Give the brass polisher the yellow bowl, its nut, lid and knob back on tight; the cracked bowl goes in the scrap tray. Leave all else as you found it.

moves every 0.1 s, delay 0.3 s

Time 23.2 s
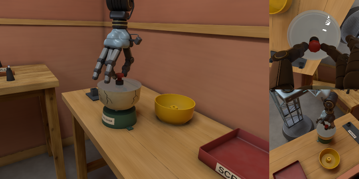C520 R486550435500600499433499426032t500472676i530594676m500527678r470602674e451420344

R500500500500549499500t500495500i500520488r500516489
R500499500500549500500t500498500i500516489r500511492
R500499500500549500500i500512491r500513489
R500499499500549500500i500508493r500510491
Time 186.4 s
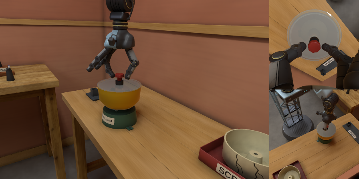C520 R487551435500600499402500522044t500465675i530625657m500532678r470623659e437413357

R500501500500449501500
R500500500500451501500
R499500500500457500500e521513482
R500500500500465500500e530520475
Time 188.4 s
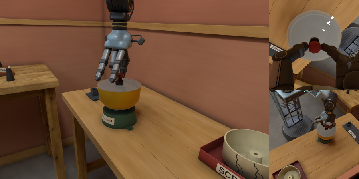C520 R487551435500600499464499407033t500472676i530623658m500528678r470622660e456423341

R501499501501523500500i500492506r500492506e503503497
R501499501500535500500i500492505r500492505
R500499501500542500500i500492505
R500499501500546499500i500492505r500495503e478484518
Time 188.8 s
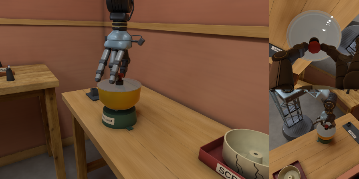C520 R487552435500600500456500410029t500473674i530614665m500526677r470614666e457424340

R500499501500548499500i500492505r500493504
R500499501500550499500i500492505r500493504
R500499501500550500500i500492504r500495502
R500499501500550500500i500495502r500497501
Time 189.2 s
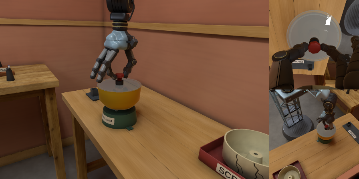C520 R487552435500600500414500449029t500473674i530605671m500526677r470606671e452421344

R501499501500550499500r500497501
R500499501500550499500i500498501r500495502
R500499501500549499500
R501500501500549500500
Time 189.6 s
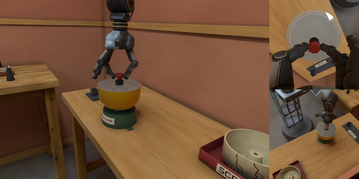C520 R487552435499600500401499516029t500473675i530596676m500526677r470599674e445416350

R501500501500550500500
R501499501500550499500
R501499501500550499500
R501500501500550499500
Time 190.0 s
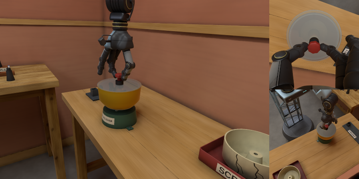C520 R486552435499600500435499576029t500473675i530595676m500525677r470595676e438413356

R501500501500550500500
R501500500500549500500
R501500500500549500500
R500500500499550499500t500519493m500473489
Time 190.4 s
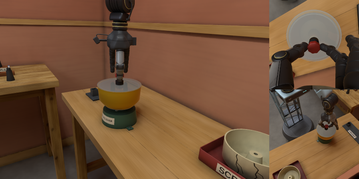C520 R487552435500600500499500600029t500472675i530595676m500525677r470594676e432411362

R500500500499550499500
R500500500500549500500
R500500500500549500500
R500500500500549500500
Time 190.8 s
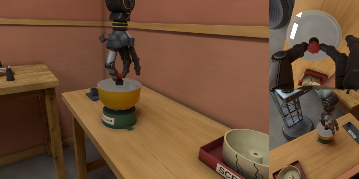C520 R487552435500600500563500578029t500472675i530595676m500525677r470594676e426410367

R500500501499549499500
R500500501500549499500
R500500501500549499500
R500500501500549500500
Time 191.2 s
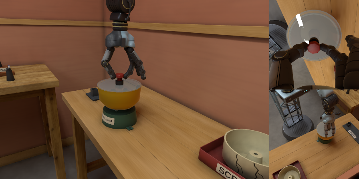C520 R487552435500600501598500519029t500472675i530595676m500525677r470594676e421410372

R500500501500550500500
R500500501499550500500
R500500501499549500500
R500500501499549500500
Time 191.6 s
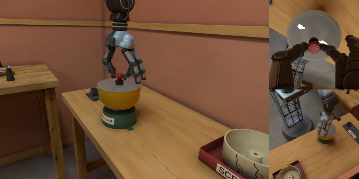C520 R487552435500600500588500452029t500472675i530595676m500525677r470594676e416410378

R500500501500549499500
R500500501500549499500e489503512
R500500501500549499500
R501500501500549500500
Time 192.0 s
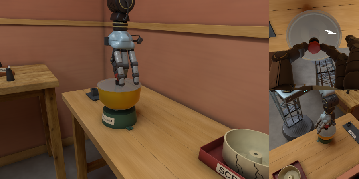C520 R487552435500600500536500407029t500472675i530595676m500525677r470594676e411411384

R500500501499549500500
R500500501499549500500
R500500501500549500500
R500500501500546500500e483510520
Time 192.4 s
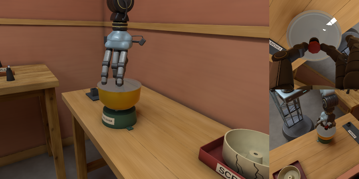C520 R487552435500600500469500405029t500473674i530595676m500526677r470594676e406413389

R500500501500541500500e477516529
R500500501499530500500e476518531
R500500501500515499500
R501500501500504500500
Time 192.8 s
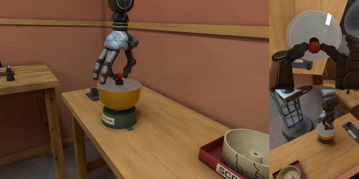C520 R487552435499600500417499445029t500473674i530595676m500526677r470594676e400416396

hold
hold
R500500500500500500500
hold
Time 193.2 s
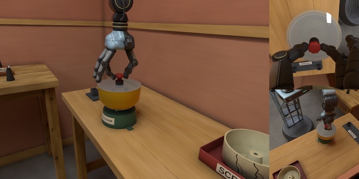C520 R487552435500600500407500463029t500473674i530595676m500526677r470594676e394420404

hold
hold
R500500500500500500500
hold
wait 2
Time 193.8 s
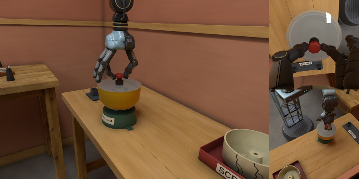C520 R487552435499600500407499463029t500473674i530595676m500526677r470594676e394420404

hold
R500500500500497500500t500509497m500485495e498501502
R500500501500495500500t500499500m500499500e496503505
R500500501500492500500m500501500e495504506
R500500501500488500500
R500500500500479500500t500499500
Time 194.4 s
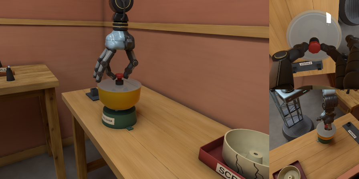C520 R487552435500600500407499463029t500473674i530595676m500526677r470594676e394421405

R501500499500470500500m500500499
R500500499501459500500t500496500m500503500e515488480
R500500500501452500500
R500499500501449500500t500498500m500502500
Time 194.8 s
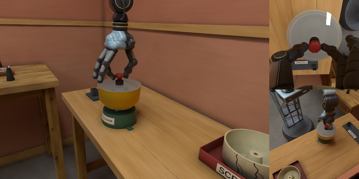C520 R487552435500600499415499447033t500472675i530595676m500529678r470594676e393421405

R500500500500449500500t500499500i500505497r500506497
R500500500500449500500t500498501i500517491m500501500r500516491
R500500499500449500500i500517491r500517491
R500499500501449501500t500497501i500516490r500516490
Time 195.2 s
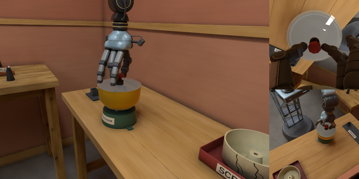C520 R487552435500600500462500407039t500469675i530595676m500531678r470594676e399416397

R499499500500449501500i500513491r500513491
R500500500500449500500i500511491m500501500r500512491
R500500500501449500500i500509493r500509493
R500500499501450501500
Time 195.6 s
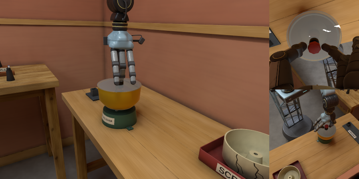C520 R487552435500600500533500406041t500467675i530612667m500532678r470612667e405413390

R500500499500450501500r500502498
R500499500500449500500i500501499
R500499500501449500500r500501499
R500499499501449501500
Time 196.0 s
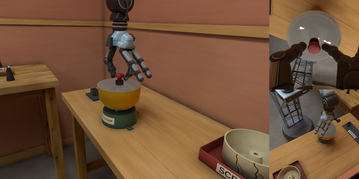C520 R487552435500600500587500451043t500466676i530624658m500532678r470623658e411411384

R500500499500449501500
R500500500500449500500
R500500500500449500500
R500500500500449501500
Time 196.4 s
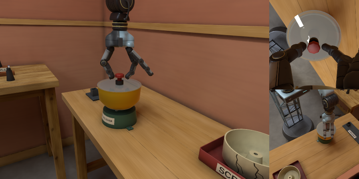C520 R487552435500600500598500520043t500466676i530625657m500532678r470624657e416410378

R500500500500449501500
R500500500501450501500
R500500499501450500500
R500500500500449500500
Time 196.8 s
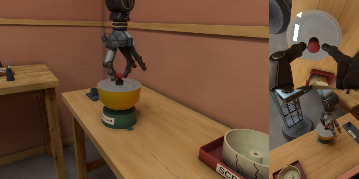C520 R487552435500600500560500580043t500466676i530625657m500532678r470625657e421410372

R500500500500449500500
R500500500500449501500
R500500499500449501500
R500500500500449501500
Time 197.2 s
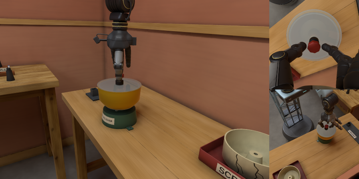C520 R487552435500600500492500600043t500466676i530625657m500532678r470625657e427410367

R500499501500449500500
R501499500500449500500
R500500500500449501500
R500501500500450501500
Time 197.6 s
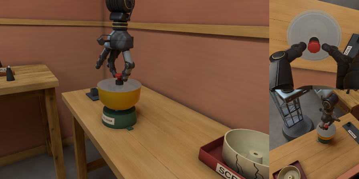C520 R487552435500600500428500569043t500466676i530625657m500532678r470625657e433411361

R500500500501450501500
R500499500501449500500
R500500500500449500500
R500501500500449500500
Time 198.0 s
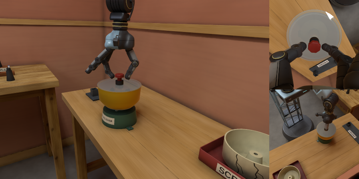C520 R487552435500600499400500505043t500466676i530625657m500532678r470625657e439413356

R499500500500450501500
R500500500500455501500e528516477
R500500500500463500500e532521474
R501500500500478500500
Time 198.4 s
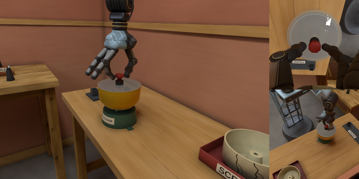C520 R487551435500600499422500438043t500466676i530625657m500532678r470625657e445416350

R500500500
hold
hold
hold
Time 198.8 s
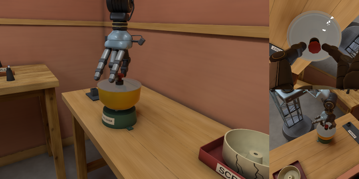C520 R487552435500600499463500407043t500466676i530625657m500532678r470625657e455423341

hold
hold
R499500500
hold
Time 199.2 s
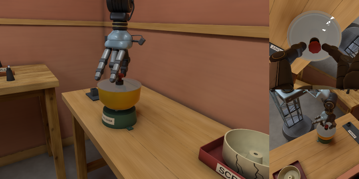C520 R487551435500600499464500407043t500466676i530625657m500532678r470625657e455423341

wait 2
Rt500501500m500499500
Rt500505500m500496500
Rt500508500m500492500
Rt500510500m500490500
Rt500503499i500499501m500495499r500499501
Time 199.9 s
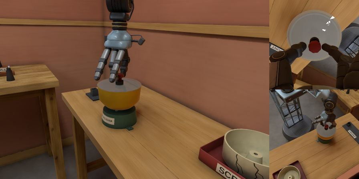C520 R486551435500600499464500407043t500466676i530625657m500532678r470625657e455423341

Rt500511495i500495504m500479492r500495505
Rt500523489i500493506m500461481r500493506
Rt500530486i500493506m500453474r500493506
R500499500500502500500i500492506r500492506e503502497
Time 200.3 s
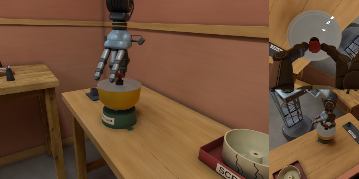C520 R486551435500600499463499407032t500472676i530625657m500528678r470625657e455423341

R500499500501514500500t500531486i500492506m500452474r500492506e506505494
R500499500501528500500i500492506r500492506
R500499500500540500500i500492505r500492505
R500499501500546499500i500492505r500492505
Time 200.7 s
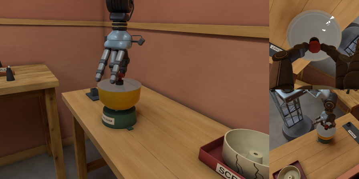C520 R486552435500600499463499407028t500474674i530617664m500526677r470617664e456423341

R500500500500549499500i500493504
R500499500500550499500i500493504r500494503e484489513
R500499501500550500500
R500500500500550500500i500495502r500496502
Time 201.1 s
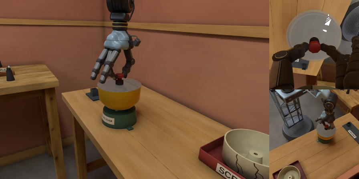C520 R487552435500600499423499436028t500474674i530606671m500526677r470606671e453421343

R499500501500550499500r500495502
R499499501500550499500i500497501
R499499501500550499500i500496501r500496502
R499500501500550499500
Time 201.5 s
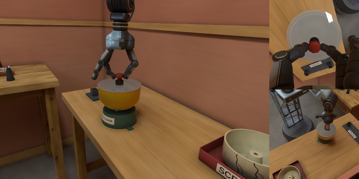C520 R487552435499600500400499502028t500474674i530600674m500525677r470601674e447417349

R499500501500550499500
R499500501500550499500
R499500501499550500500
R499500501499550500500
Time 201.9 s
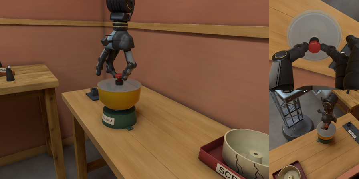C520 R487552435499600500425499566028t500474674i530595676m500525677r470596676e439414355

R499500501500550500500
R499500501500550499500
R499500502499550499500
R500500502499550500500
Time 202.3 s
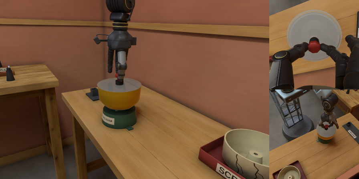C520 R487552435499600500486500599028t500474675i530594676m500525677r470596676e433411361

R500500502500550500500
R500500501500550499500
R500500502499550499500
R500500502499550500500
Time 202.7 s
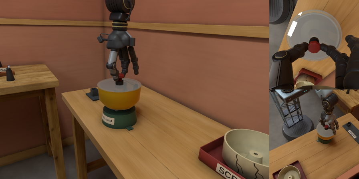C520 R487552435500600500554500584028t500474675i530594676m500525677r470596676e427410366

R500500502500550500500
R500500501500550500500
R500500502500550500500
R500500502499550500500
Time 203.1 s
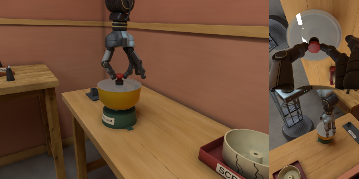C520 R486552435500600500596500529028t500474675i530594676m500525677r470596676e422410372

R500500501499550499500
R500500501499550499500
R501499501500551500500e490502512
R501500501500549500500
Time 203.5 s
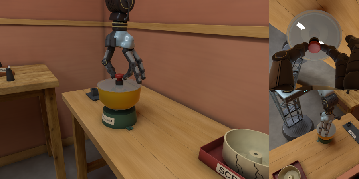C520 R486552435500600500592500460028t500474675i530594676m500525677r470596676e417410377

R501500501500542500500
R500499501500534500500
R500499501500529500500
R500499501500528500500
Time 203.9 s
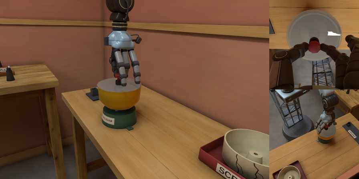C520 R486552435500600500544500410028t500474675i530594676m500525677r470596676e412411383

R501499501499528500500
R501500501500529500500
R500500500500529500500e489504513
R500499500500528500500
